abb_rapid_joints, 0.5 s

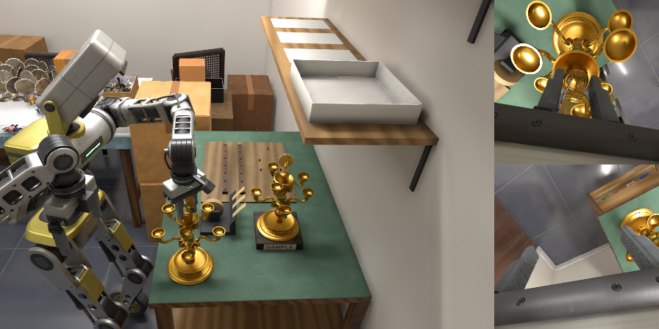R joints 156 73 -115 118 -54 115 -131, 280 -320 348, 0 0 -100, 0 100 0, 110. L joints 107 -7 -91 64 -74 96 35, 441 -95 242, 0 1 -100, -59 -81 -1, 33. Torso joints 429. Base. Camera 735 -817 966, -14 80 -58, 98 21 5
T_ROB_R: MoveAbsJ [156.1,73.2,-114.9,118.3,-54.4,115.1,-131.0], vmax, fine, tool0;
T_ROB_R: g_MoveTo 110.0;
T_ROB_L: MoveAbsJ [107.3,-6.7,-90.9,64.0,-73.7,95.5,35.2], vmax, fine, tool0;
T_ROB_L: g_MoveTo 33.1;
Set_torso [429.4];
Set_base [0.0,0.0,0.0];

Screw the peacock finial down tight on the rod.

T_ROB_R: MoveAbsJ [156.1,73.2,-115.0,118.3,-54.4,115.0,-131.0], vmax, fine, tool0;
T_ROB_L: MoveAbsJ [106.2,-6.2,-89.4,64.8,-75.6,96.1,12.6], vmax, fine, tool0;
T_ROB_L: g_MoveTo 0.2;
Set_base [0.0,0.1,0.0];
